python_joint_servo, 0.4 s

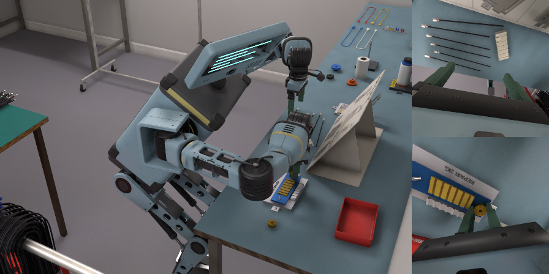R joints 128 23 -86 107 93 -95 -129, 463 -51 40, -1 -1 -100, -55 83 0, 26. L joints 140 60 -79 129 -71 103 -115, 397 253 135, 1 0 -100, -12 -99 0, 110. Torso joints 257. Base. Camera 673 -1390 1091, -31 77 -56, 93 36 -2
right.servo_j([2.227, 0.394, -1.498, 1.875, 1.624, -1.650, -2.243])
right.gripper.move(0.026)
left.servo_j([2.440, 1.050, -1.384, 2.246, -1.237, 1.794, -2.015])
left.gripper.move(0.110)
torso.move(0.257)
base.move(0.000, 0.000, 0.000)

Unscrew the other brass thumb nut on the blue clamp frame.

right.servo_j([2.220, 0.396, -1.491, 1.870, 1.624, -1.654, -2.881])
right.gripper.move(0.000)
left.servo_j([2.442, 1.049, -1.382, 2.244, -1.234, 1.796, -2.015])
torso.move(0.256)
